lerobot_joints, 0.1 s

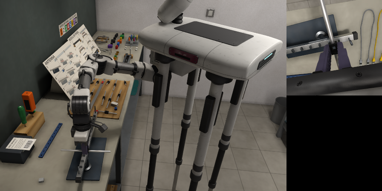R joints -55 106 -92 84 106 -90 96, 167 568 189, 0 0 -100, -67 74 0, 15. Torso joints 679. Base. Camera -475 970 917, 55 -64 -53, -74 -67 4
{"j1.pos": -54.5, "j2.pos": 105.7, "j3.pos": -92.2, "j4.pos": 84.1, "j5.pos": 105.8, "j6.pos": -89.6, "j7.pos": 95.9, "grip.pos": 14, "t1.pos": 679.0, "forward.pos": 0.0, "left.pos": 0.0, "turn_left.pos": 0.0}

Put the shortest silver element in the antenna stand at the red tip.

{"j1.pos": -56.3, "j2.pos": 105.2, "j3.pos": -92.1, "j4.pos": 82.2, "j5.pos": 105.4, "j6.pos": -89.6, "j7.pos": 95.3, "grip.pos": 0, "t1.pos": 679.0, "forward.pos": 0.0, "left.pos": 0.0, "turn_left.pos": 0.0}
